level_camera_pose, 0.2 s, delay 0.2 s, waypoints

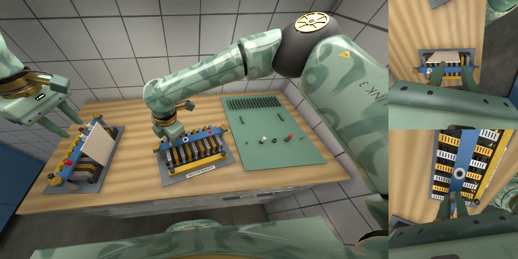R -83 408 260, 1 100 1, 72 0 -69, 14. L -340 278 221, 1 100 0, -24 0 -97, 38. Base. Camera 515, 0 79 61, 100 0 0
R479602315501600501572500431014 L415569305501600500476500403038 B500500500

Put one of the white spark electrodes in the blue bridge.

R479602315500600499572500431024 L415569305501600501476501403038
